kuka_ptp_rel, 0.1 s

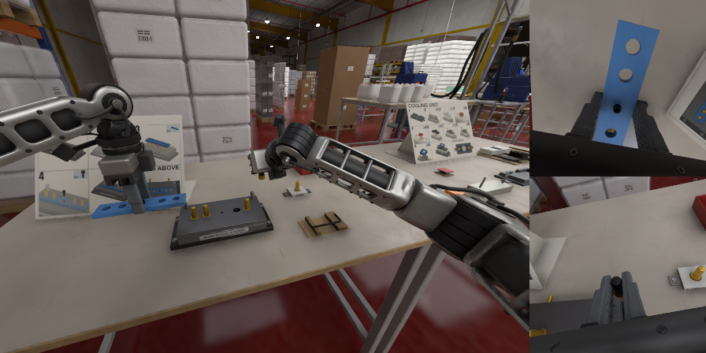R joints 78 24 -66 91 -139 69 46, 629 -43 993, 78 25 -58, 30 -95 0, 13. L joints 99 40 -83 79 -86 104 141, 515 235 974, 0 0 -100, 98 19 0, 40. Torso joints 316. Base. Head -5 27. Camera 132 -8 1219, 89 -8 -45, -9 -100 0

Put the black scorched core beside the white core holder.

R: PTP_REL {A1 -0.62, A2 1.33, A3 0.42, A4 -3.00, A5 2.56, A6 -3.25, A7 -4.36}
R: GRIP(0.2)
L: GRIP(29.6)
